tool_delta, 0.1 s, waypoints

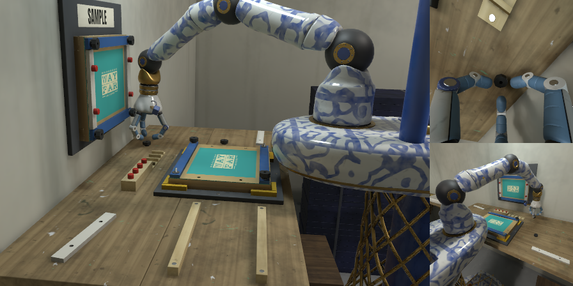R -214 360 1332, -6 100 1, -99 -6 10, 35, tips 0 -25 132, 22 13 132, -22 13 132. Base. Camera 384, 1 27 96, 100 -3 0

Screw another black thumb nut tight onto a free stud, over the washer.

R502499519500500500501t500499500i500500500m500500500 B500500500
